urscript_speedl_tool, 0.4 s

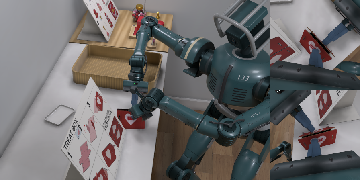R 40 1074 1401, -4 76 -65, -100 -1 6, 0. L 43 1076 1344, -34 83 45, 80 0 60, 0. Base. Camera 1134, 2 57 82, 100 -4 0

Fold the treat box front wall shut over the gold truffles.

speedl(in_tool([0.003, -0.002, 0.014, 0.00, 0.00, 0.00]), a=5) # right
rq_move(255) # right
speedl(in_tool([0.000, 0.000, 0.000, 0.00, 0.00, 0.00]), a=5) # left
rq_move(255) # left
set_base([0.000, 0.000, 0.000])
